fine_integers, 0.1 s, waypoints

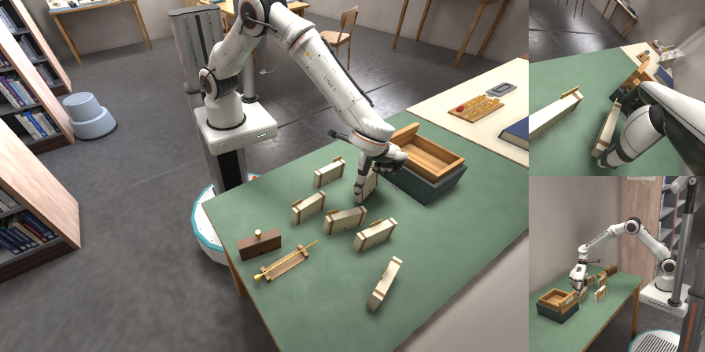R 573 343 873, 3 1 -100, -35 94 0, 84, tips 21 -5 177, 21 140 178, 9 62 97, -14 59 86, -31 57 78. Base. Camera 993 -193 1492, -67 25 -70, 40 91 -6
57252,34282,87294,-5471,30611,132,8405,2117,-453,17722,2116,13958,17782,863,6206,9711,-1404,5872,8648,-3072,5715,7839,0,0,0

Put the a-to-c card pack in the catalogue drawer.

58306,34693,86894,-5472,30573,45,6964,2110,-120,17781,2115,13741,17938,861,6207,9700,-1427,5832,8678,-3026,5707,7875,13,21,1
